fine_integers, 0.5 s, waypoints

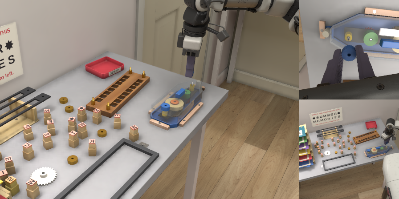R 619 49 86, 0 0 -100, -49 87 0, 23. Camera 60 888 602, 55 -65 -53, -74 -67 5
61948,4886,8611,7993,-30377,-29,2321

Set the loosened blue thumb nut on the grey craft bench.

66072,6178,9117,-8203,-30323,-38,1346
